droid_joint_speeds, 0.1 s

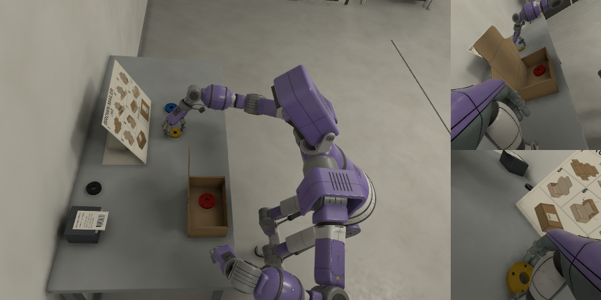R joints 67 47 -21 68 71 -67 -37, 598 -383 798, 0 0 -100, 86 51 0, 57, tips 15 14 125, 21 84 126, 4 88 125, -12 91 122. L joints 36 70 16 109 105 -91 -46, 401 349 964, 0 0 -100, -39 92 0, 41, tips 15 -19 124, 21 -75 125, 4 -75 125, -12 -76 121. Torso joints 375. Base. Camera 537 754 2054, -11 -63 -77, -99 4 11

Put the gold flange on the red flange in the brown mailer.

[0.00, 0.00, 0.00, 0.00, 0.00, 0.00, 0.00, 0.40, 0.003, -0.024, -0.001, 0.000, 0.025, 0.001, 0.000, -0.052, 0.000, 0.000, -0.037, 0.000, 0.00, 0.00, 0.00, 0.00, 0.00, 0.00, 0.00, 0.57, 0.000, 0.000, 0.000, 0.000, 0.000, 0.000, 0.000, 0.000, 0.000, 0.000, 0.000, 0.000, 0.000, 0.000, 0.000, 0.00]
